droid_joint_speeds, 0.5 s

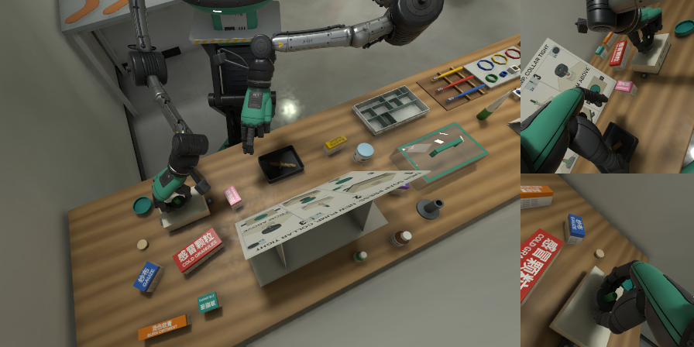R joints 29 9 -36 80 -14 -98 89, 524 -164 879, 1 -1 -100, 49 -87 1, 34, tips 16 22 124, 24 71 125, 6 72 125, -10 43 56, -22 42 51. L joints 65 46 -94 133 26 -80 82, 351 53 968, -2 1 -100, -98 19 2, 96, tips 15 12 123, 24 -106 124, 7 -106 125, -10 -40 66, -22 -39 59. Torso joints 377. Base. Camera 764 99 1517, -46 -4 -89, 0 100 -4

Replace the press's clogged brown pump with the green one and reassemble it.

[0.01, 0.00, 0.00, 0.01, 0.01, -0.01, -0.02, 0.78, -0.004, -0.044, 0.012, 0.004, 0.027, 0.007, 0.001, 0.019, 0.006, 0.000, 0.000, 0.000, 0.000, 0.000, 0.000, 0.00, 0.00, 0.00, 0.00, 0.00, 0.00, 0.00, 0.00, 0.000, 0.000, 0.000, 0.000, 0.000, 0.000, 0.000, 0.000, 0.000, 0.000, 0.000, 0.000, 0.000, 0.000, 0.000, 0.000, 0.000, 0.000, 0.000]
